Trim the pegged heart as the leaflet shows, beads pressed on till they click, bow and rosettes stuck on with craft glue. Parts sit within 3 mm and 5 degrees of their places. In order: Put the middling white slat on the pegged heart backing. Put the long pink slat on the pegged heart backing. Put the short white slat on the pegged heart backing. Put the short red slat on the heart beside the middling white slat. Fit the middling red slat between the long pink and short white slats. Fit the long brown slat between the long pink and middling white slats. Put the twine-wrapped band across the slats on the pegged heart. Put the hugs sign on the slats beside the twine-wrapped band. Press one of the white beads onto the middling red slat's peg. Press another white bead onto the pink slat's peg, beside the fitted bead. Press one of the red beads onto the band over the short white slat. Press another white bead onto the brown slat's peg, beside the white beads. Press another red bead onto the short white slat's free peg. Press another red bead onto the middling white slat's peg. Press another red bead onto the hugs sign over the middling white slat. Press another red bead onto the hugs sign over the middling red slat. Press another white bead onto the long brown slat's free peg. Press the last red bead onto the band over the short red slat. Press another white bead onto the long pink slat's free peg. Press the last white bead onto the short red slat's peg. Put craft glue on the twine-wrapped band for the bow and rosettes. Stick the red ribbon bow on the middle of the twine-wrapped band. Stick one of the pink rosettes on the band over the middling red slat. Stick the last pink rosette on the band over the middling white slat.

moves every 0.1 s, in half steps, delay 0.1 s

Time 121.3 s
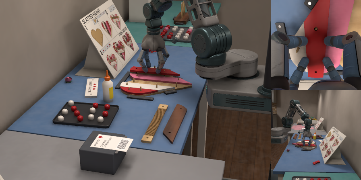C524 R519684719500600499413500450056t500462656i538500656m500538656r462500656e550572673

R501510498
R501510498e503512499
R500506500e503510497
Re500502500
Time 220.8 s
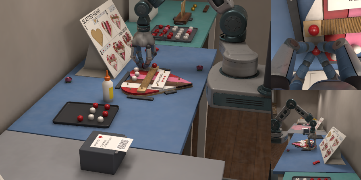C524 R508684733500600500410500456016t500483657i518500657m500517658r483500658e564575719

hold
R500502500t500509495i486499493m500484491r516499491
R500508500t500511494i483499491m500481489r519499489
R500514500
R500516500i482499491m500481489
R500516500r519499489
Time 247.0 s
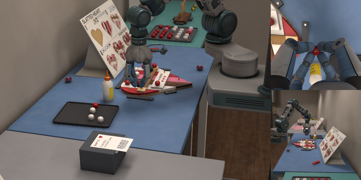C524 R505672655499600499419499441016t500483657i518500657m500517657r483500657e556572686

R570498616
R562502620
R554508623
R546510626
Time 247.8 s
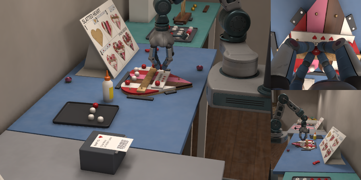C524 R528675705500600499419499441016t500483657i518500657m500517657r483500657e583564707

R516520556
R507524525
R500516504502500501500
R500506500
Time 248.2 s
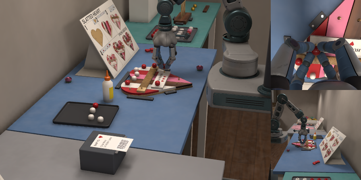C524 R531679715500600499419500441016t500483657i518500657m500517657r483500657e585565711

hold
hold
hold
R500504500
R499508502
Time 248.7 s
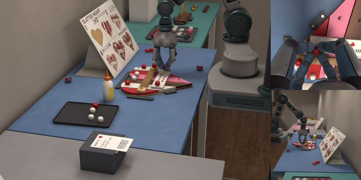C524 R531679715500600500419500441016t500483657i518500657m500517657r483500657e584565711

R499510502
R500510500e497508501
R500510500e497506501
R500508500e497504501
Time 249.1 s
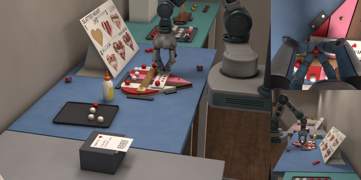C524 R531681715500600500419500441016t500483657i518500657m500517657r483500657e583566711

Re497500501
Rt500508497i487500494r514500493
hold
hold
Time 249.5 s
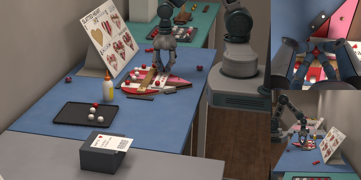C524 R531682715500600500419500441016t500483657i518500657m500517657r483500657e582566711

R499508502t500511494i483500491m500482490r518500489
R499516502t500512494i482500490m500481489r519500489
R499516502i481500490
R500516500
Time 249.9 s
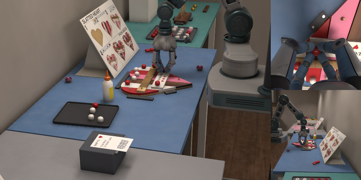C524 R531683715500600500419500441015t500483657i518500657m500517657r484500657e582567711

R502516501
Rt500512493i481500490m500482490
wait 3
R501506503
R501500503t500509496i486500493m500486493r514500493
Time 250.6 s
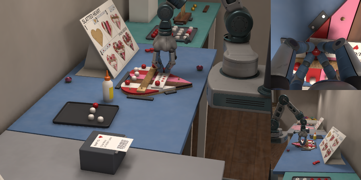C524 R531683715499600500419499441015t500483656i518500657m500517656r484500657e581567711

R501498503t500503499i495500498m500495498r505500498
Rt500499500i501500500m500501500r499500500
Rt500497500i503500500m500503500r497500500
Rt500496499i504500499m500504499r496500499
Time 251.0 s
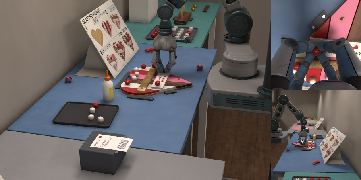C524 R531683715500600500419500441018t500482657i519500657m500519657r482500657e582567711

R500500500
Rt500498500
Rt500498501i502500501m500502501r497500501
R500498500t500498501r497500501
R500488500t500498501m500502501r497500501
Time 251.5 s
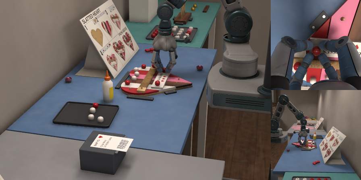C524 R531683716500600500419500441026t500478657i523500657m500523657r478500657e582567711

R498474495t500493500i506500500m500506500r493500500
R486460471500502500500t500494500m500506500r494500500
R472452441r495500500
R455450413500504500500
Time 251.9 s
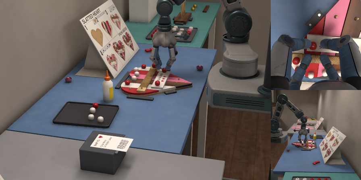C524 R529677712500600500419500442037t500471657i528500657m500528657r472500657e584565710

R447450395500508500500
R442450386500508500500
R440452386500508500500
R440456386498506499500
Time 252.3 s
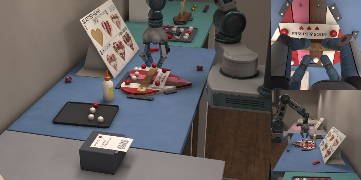C524 R518666690499600501416500446040t500471657i529500657m500529657r471500657e580564705

R436460386498506499500e439516458
R429470387500508500500
R425480390500508500500
R415492390500506500500
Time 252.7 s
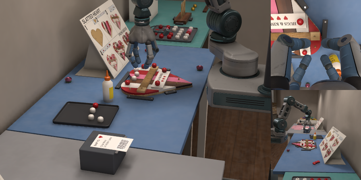C524 R504658666500600501413500451040t500471657i529500657m500529657r471500657e567567696

R410502395499508502500
R407512403499508502500
R403522408497508501500
R397532412499506502500
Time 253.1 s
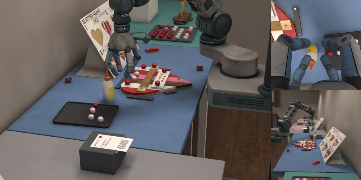C524 R485659645501600501410501456040t500471657i529500657m500529657r471500657e547573682

R397540418499506502500
R396544422499508502500e409574427
R397544424499508504500
R406540432499506504500
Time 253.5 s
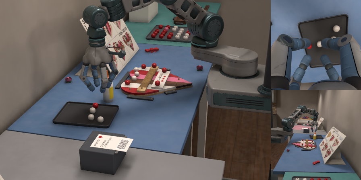C524 R464667628501600501408501460040t500471657i529500657m500529657r471500657e526586666

R422534443499506504500
R445526461
R464516477
R482506491
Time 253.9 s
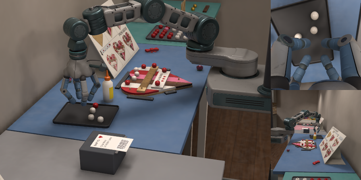C524 R450673616501600500407501463040t500471657i529500657m500529657r471500657e512599653

R494502500
hold
hold
hold
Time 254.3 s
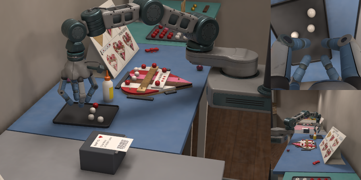C524 R448674616500600500407500463040t500471657i529500657m500529657r471500657e511601651

B496500500
B483500500
B468500500
B459500500
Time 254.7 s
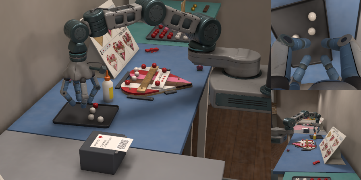C524 R452674615500600500407500464040t500471657i529500657m500529657r471500657e514601650

B460500500
B469500500
B485500500
hold
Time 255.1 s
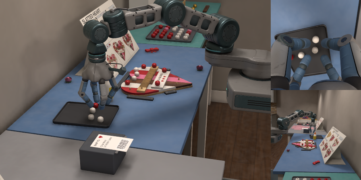C524 R468673611499600500407499463040t500471657i529500657m500529657r471500657e530601646

hold
hold
hold
hold
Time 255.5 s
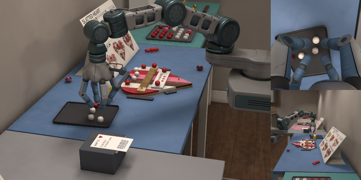C524 R468674611499600500407499463040t500471657i529500657m500529657r471500657e530601646

hold
hold
R500510500t500504500i496500500m500496500r504500500
R500524500
R500542500t500504500i496500500m500496500r504500500
